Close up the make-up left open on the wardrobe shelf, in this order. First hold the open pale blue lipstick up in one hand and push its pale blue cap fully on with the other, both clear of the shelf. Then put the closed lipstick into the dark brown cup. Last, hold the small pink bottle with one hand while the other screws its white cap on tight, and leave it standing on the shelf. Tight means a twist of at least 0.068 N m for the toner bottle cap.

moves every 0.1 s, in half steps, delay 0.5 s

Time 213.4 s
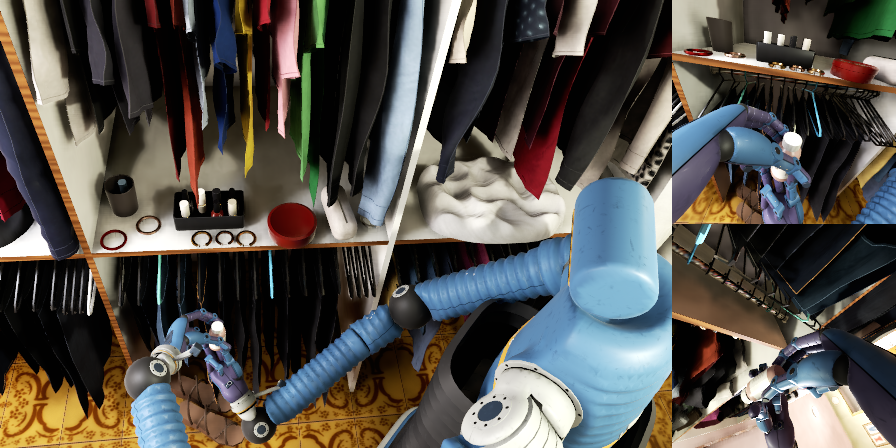C550 R461819418477405523433532567034t514518645i524567643m505567643r491535557e581824454 L462809418570561537545502411045t515494644i524434642m506433643r491469570e492776270

Li498511497m499513496r500499496
Lm499514496r500499496
Lt501484500m499514495r500499497
Lr500499497
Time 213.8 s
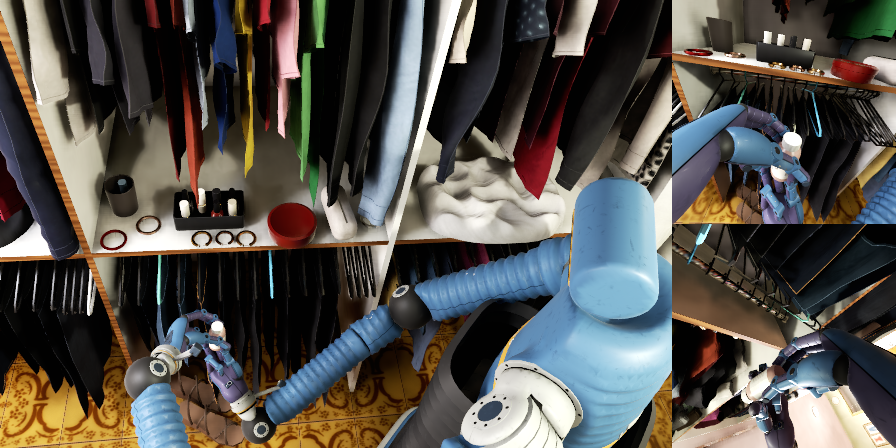C550 R461819418477405523433532567034t514518645i524567643m505567643r491535557e581824454 L462809418570561537545502411041t515491644i524436642m507433642r491468569e492776270

hold
Rt502516501i499489497m500489496 Lr500499497
Rt501505500i500496499m500496498
Rt500500499i500501500m500501500 Lr500499497
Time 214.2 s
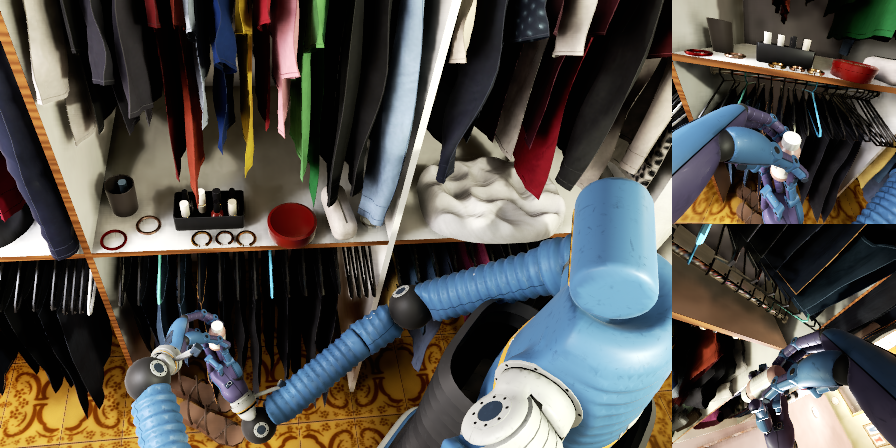C550 R461819418477405523433533567034t513518645i524567643m505567643r491535557e581824454 L462809418570561537545503411037t514487645i523436642m506433643r491467563e492776270

Rt500500499
Rt500501500i499501500m500501500
Rt500500501i499501500
Rt500498501i500503500m500502500
Ri500504500m500503500
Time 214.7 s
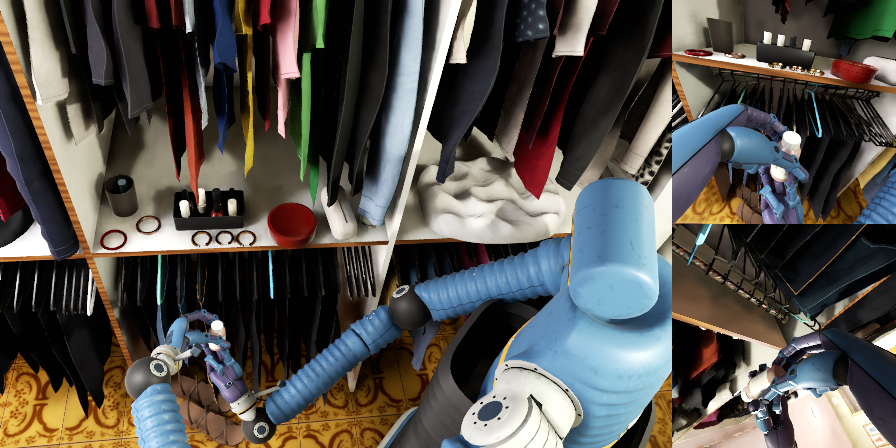C550 R461819418477405523433533567036t513516645i525567643m505568643r491535557e581824454 L462809418570561537545503411038t515488645i523436642m506433643r491466559e492776270

Rt501498500i500502500
Rt502496499i500503499m500502499r500498505 L502488499
Rt502495499r500498506 L502476501
Rt502494499i500503499m501503499r500499508 L501458504
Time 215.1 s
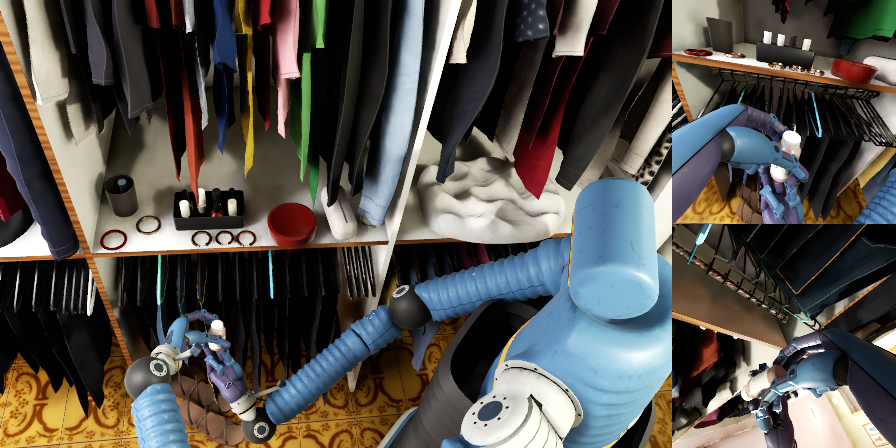C550 R461819417477405523433532567040t513515645i524569643m505570643r491535557e581824454 L462809419570561537545502411037t515487645i523436642m506433643r491465558e492776270

Rt501497500m501502500r500499507 L498444509501500502500
Rt500497499i500503500m501503500r500498506 L487436527503498503500e484490522
Rm500502500r500498504 L476434545503494503500
L463436565504492505500
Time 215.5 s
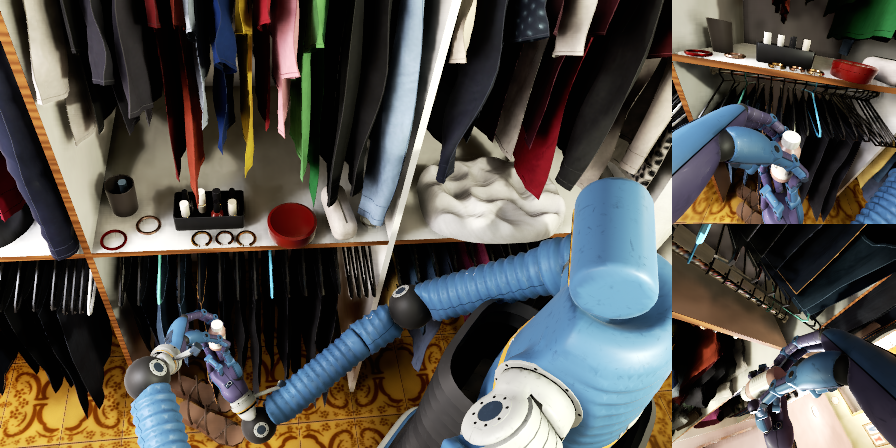C550 R461819418477405523433532567047t514511644i524573643m505573643r491534560e581824454 L462808418570561536545502411037t515487645i523436642m506433643r491465558e492776270

L457440578506490505500
L452444584505488503500
L447446581502486501500
L446448577501486498500e469496578
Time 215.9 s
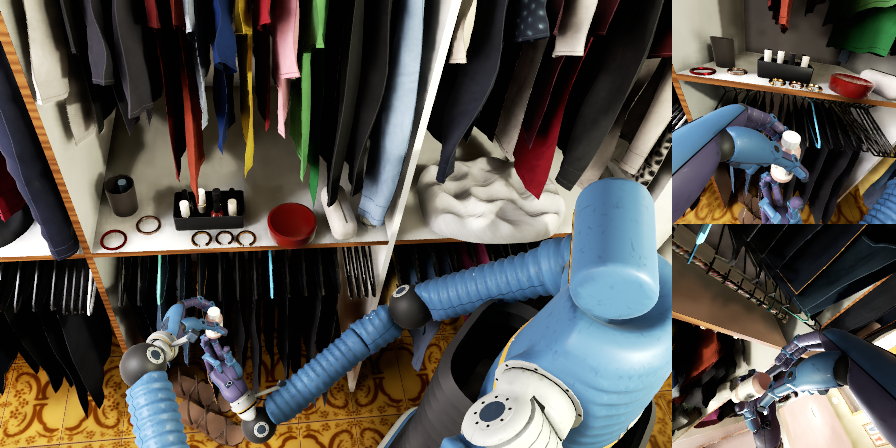C550 R461819418477405523433532567055t515506644i524576642m506576642r491532569e581824454 L460797422569562538546504411037t515487645i523436642m506433643r491465558e490774272

L446450577502484493500e471492578
L444452576502482493500
L445454573500484494500
L446456571500484494500
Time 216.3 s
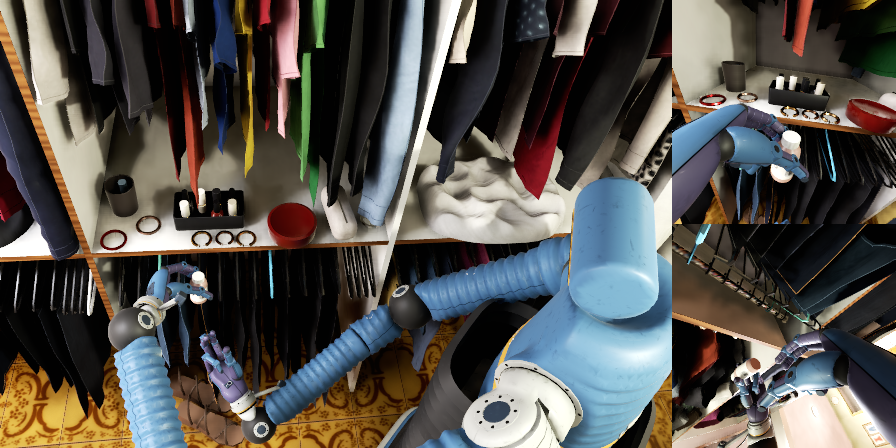C550 R461819418477405523433532567056t515506644i524577642m506577642r491531570e581824454 L449786439564562545552507415037t515487645i523436642m506433643r491465558e483775286

L451464567500484494500
L464480553501488496500
L475496535499492496500t499484501r500499500e493496540
L489506518499494498500
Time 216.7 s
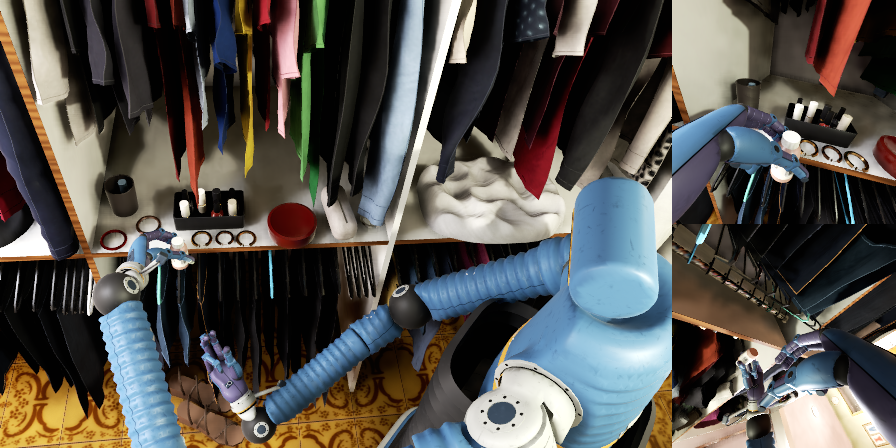C550 R461819418477405523433532567056t515506644i524577642m506577642r491531570e581824454 L436776455562559552561505421037t515487645i523436642m506433643r491465558e477773302

L497508505
L502506499
L502500499
hold
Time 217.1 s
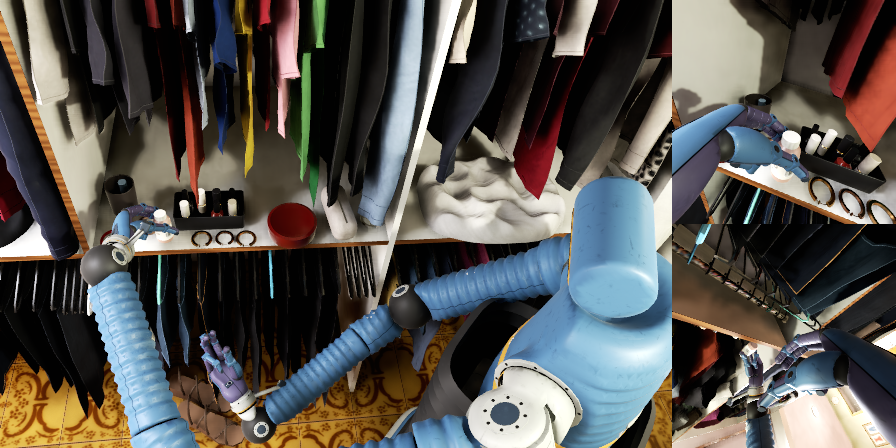C550 R461819418477405523433532567056t515506644i524577642m506577642r491531570e581824454 L426771468560556557568502427037t515487645i523436642m506433643r491465558e473771317

hold
hold
hold
hold
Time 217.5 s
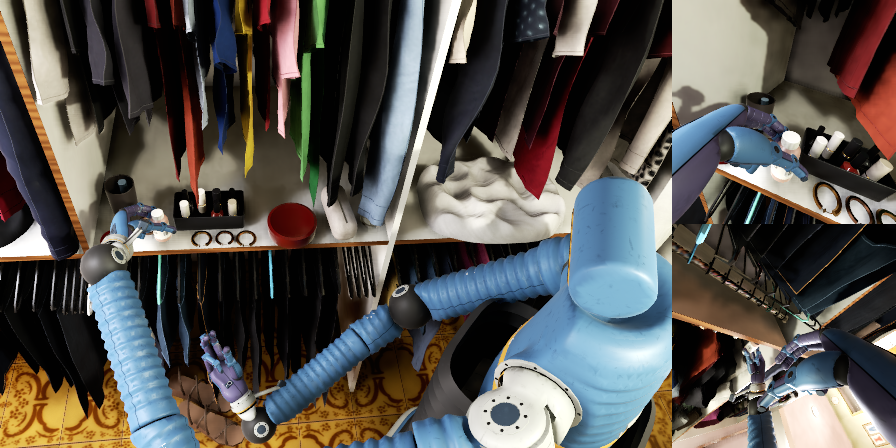C550 R461819418477405523433532567056t515506644i524577642m506577642r491531570e581824454 L425772469559555558569502428036t514486646i523436642m506433643r491464558e472771319

L503496497
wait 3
L504500505501500504500
L505508509502500508500
L505514511502500508500
